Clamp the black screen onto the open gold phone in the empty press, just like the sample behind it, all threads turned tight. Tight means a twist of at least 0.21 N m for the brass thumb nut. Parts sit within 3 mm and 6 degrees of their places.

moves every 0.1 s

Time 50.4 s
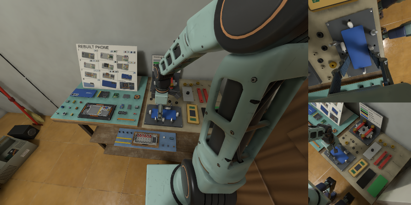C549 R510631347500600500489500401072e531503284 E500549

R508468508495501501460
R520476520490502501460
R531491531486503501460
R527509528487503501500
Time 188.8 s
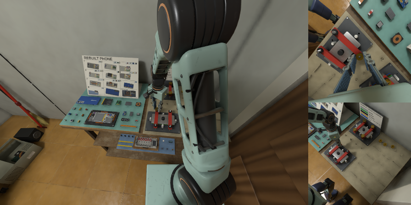C549 R506641361500600500423500564026e513511298 E500549

R501500500500530500500
R501500500500529500500
R501500500500528500500
R501500500500528500500
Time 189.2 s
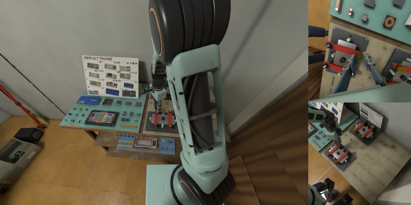C549 R506641361500600500458500591026e510512297 E500549

R501500500500529500500
R501500500500529500500
R501500500500529500500
R500500500500489500500
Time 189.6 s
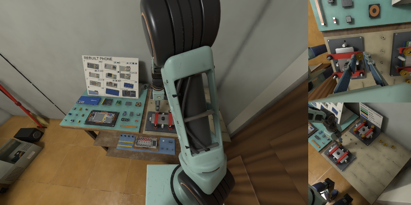C549 R506641361500600500494500600027e507512297 E500549

R499500500500477500500
hold
hold
hold
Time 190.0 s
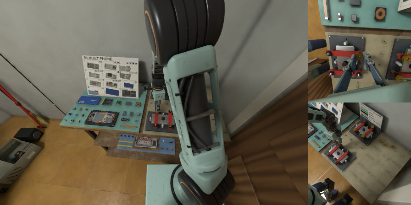C549 R506641361500600500479500598026e509512297 E500549

R500500500500507500500
R500500500500515500500
R500500500500518500500
R500500500500516500500
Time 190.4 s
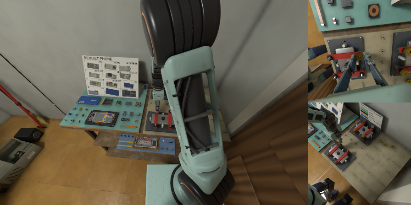C549 R506641361500600500498500600027e508512297 E500549

R500500500500510500500
hold
hold
R500500500500503500500
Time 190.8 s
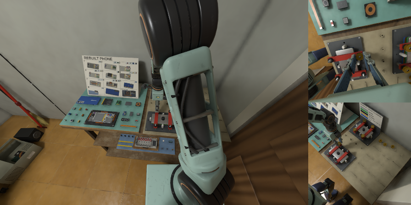C549 R506641361500600500503500600027e507512297 E500549

R500500500500506500500
R500500500500507500500
R500500500500506500500
hold
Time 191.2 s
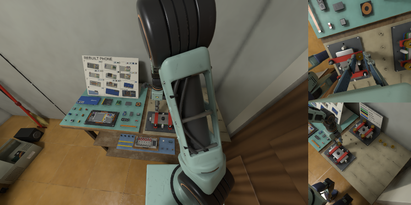C549 R506642361500600500511500599027e506512296 E500549

hold
R500500500500505500500
R500500500500510500500
R500500500500511500500
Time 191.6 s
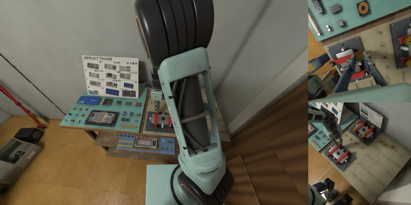C549 R506642361500600500520500598026e506513296 E500549

R500500500500509500500
R500500500500505500500
R500500500500502500500
hold
hold
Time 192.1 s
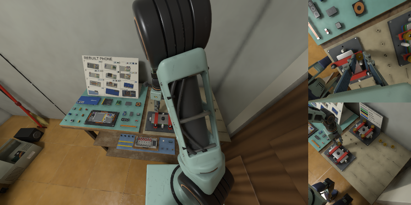C549 R506642361500600500527500596026e505513296 E500549

R500500500500508500500
R500500500500515500500
R500500500500516500500
R500500500500514500500
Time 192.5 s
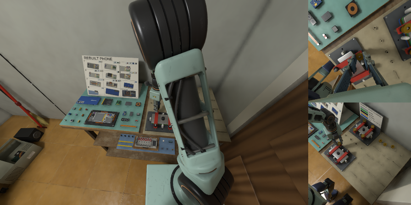C549 R506642361500600500540500592025e504513296 E500549

R500500500500509500500
hold
hold
R500499500500502500511
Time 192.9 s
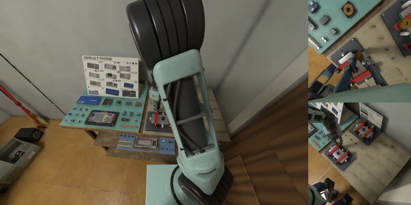C549 R506642361500600500548500588025e503513296 E500549

hold
R500500500500501500500
hold
hold
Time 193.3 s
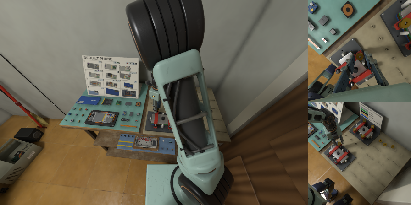C549 R506642361500600500549500587036e503513296 E500549

hold
R500494500
R502488501500499500500
R510486510500494500500
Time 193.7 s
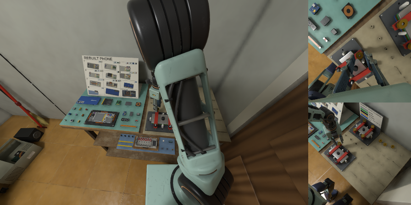C549 R506639361500600500549500587036e504512295 E500549

R520489521500489500500
R531493532500483500500
R538496539500478500500
R542498544500475500500
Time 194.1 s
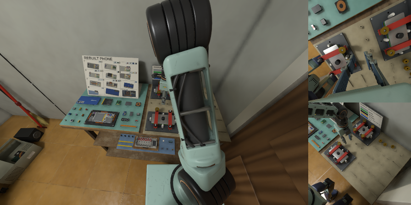C549 R521635376500600500522500598036e509515303 E500549

R542500544500475500503
R542500543501475499500
R542500542501476500500
R543500544501475500500
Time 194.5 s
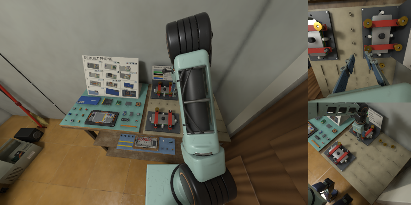C549 R540635395500600499485501599039e519524318 E500549

R542501543501475500500
R542503543501475500500
R541508542501476500500
R537520538501477500500
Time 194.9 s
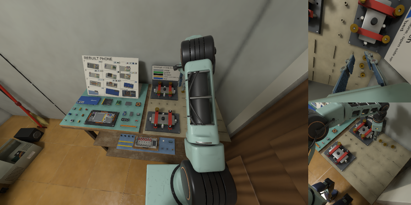C549 R558638412500600499451501587039e532538331 E500549

R528530530501480499500
R517531519501487499500
R506525509502494500500
R500515503
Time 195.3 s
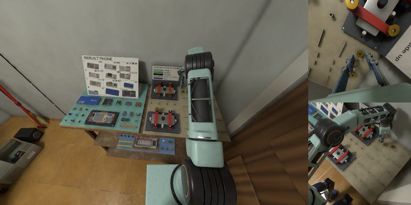C549 R564649419500600499437501577039e540553339 E500549

R500507500
hold
hold
hold
hold
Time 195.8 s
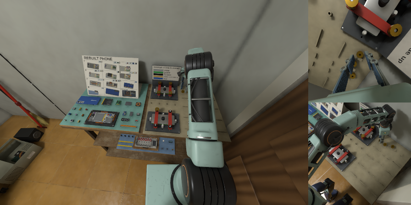C549 R564650419501600500437500578039e540553339 E500549

hold
R499504501
R499509501
R499511501
R500510500
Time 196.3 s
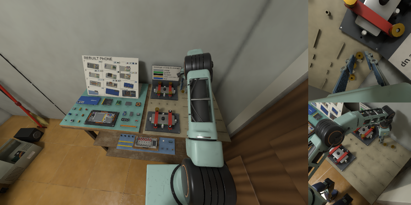C549 R564653419501600500437500578039e540554340 E500549

R500506500
R500503499
R500500500
R500500500500500500461
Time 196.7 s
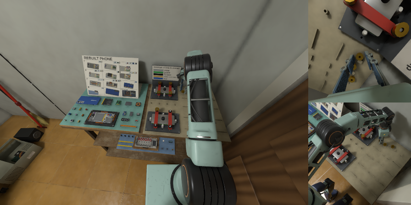C549 R564655419501600500437500578039e540555340 E500549

hold
R500500500
hold
hold
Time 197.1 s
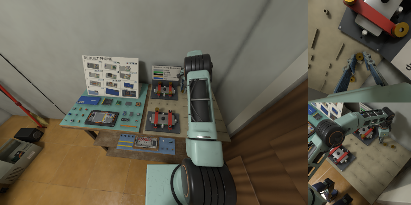C549 R564655419501600500437500578027e540555340 E500549

hold
hold
hold
R500492500500497500500
R499483499500492500500
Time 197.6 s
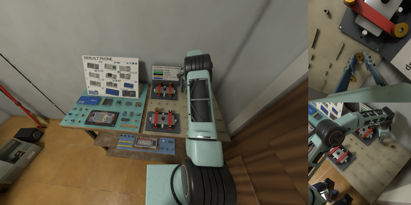C549 R564654419501600500436500577027e540555340 E500549

R498470494500477500500
R495462487499461500500
R490461475499451500500
R485469464499447500500
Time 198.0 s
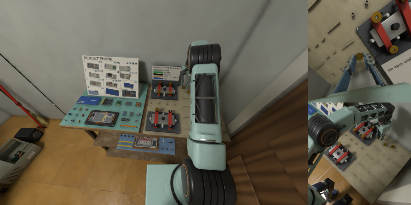C549 R562640413501600500407501536027e540542333 E500549

R481479456500444500500
R480489453499444500500
R480497451499444500500
R479499450499443500500
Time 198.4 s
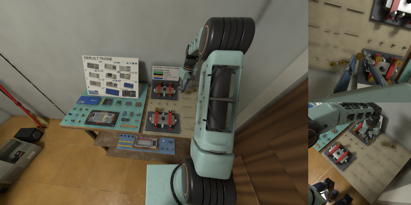C549 R553634394501600501411501454027e541522317 E500549

R479500450499444500500
R480500451498445500500
R479501450498444500500e500479468
R479500450499443500500e498481467
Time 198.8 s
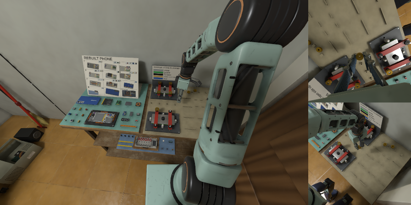C549 R544634372501600501475501403027e541512302 E500549

R479500451499444500500
R480500451499444500500
R480500450499444501500
R480500451499445500500
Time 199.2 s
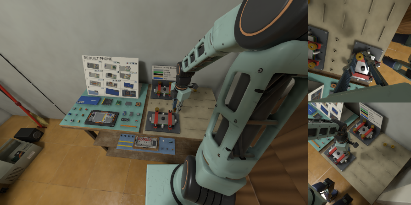C549 R535634351501600501555500416027e540504287 E500549

R480501452499446500500
R481502457499451500500
R485504466499462500500
R490505477499476500500
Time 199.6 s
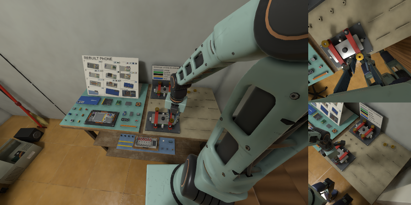C549 R526635333502600501596499472027e536501274 E500549

R496505489499488501500
R499504496499496501500
R500502500
hold
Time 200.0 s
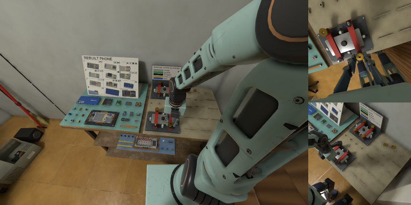C549 R525637330501600500599499483027e535501274 E500549

hold
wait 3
R500501500
R500502500
R500504500
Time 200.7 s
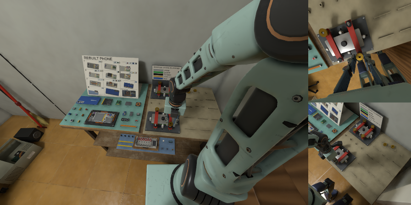C549 R525637330501600500599499483027e536501274 E500549

R500505500
R500505500
R500504500
R500504500
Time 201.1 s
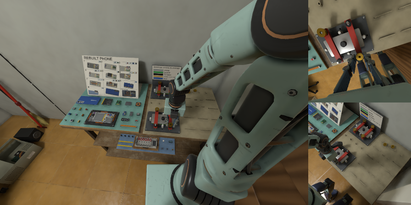C549 R525639330501600500599499483027e536501277 E500549

R500504500
hold
R500500500
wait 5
R500500500500516500504
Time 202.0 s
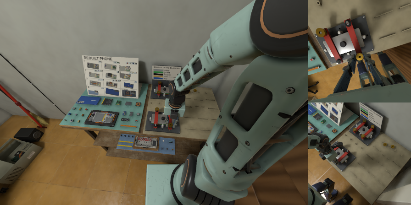C549 R525640330501600500599499483027e537501278 E500549

R499500500500533500500
R499500500500547500500
R499500500500555500500
R499500500500559500500
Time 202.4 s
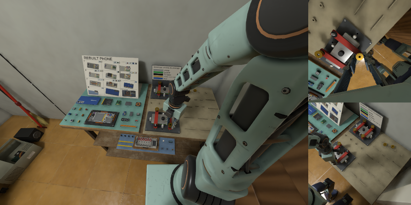C549 R525640330501600500569499427027e535501277 E500549

R499500500500560500500
R499500500500561500500
R499500500500560500500
R499500500500560500500
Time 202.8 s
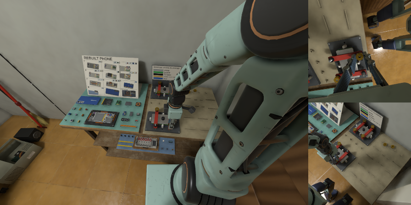C549 R525640330501600500486500401027e534501277 E500549

R499500500500559501500
R499500500500560501500
R499500500500561500500
R499500500500560500500
